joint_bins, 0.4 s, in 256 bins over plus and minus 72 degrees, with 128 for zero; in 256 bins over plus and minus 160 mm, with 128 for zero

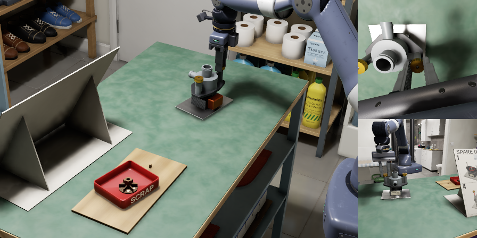R joints 32 56 46 0 78 -28, 575 -326 125, 0 0 -100, -7 -100 0, 24. Torso joints 527. Camera 158 1270 969, 27 -80 -54, -94 -34 3

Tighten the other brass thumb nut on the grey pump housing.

128 128 128 128 128 213 0 128
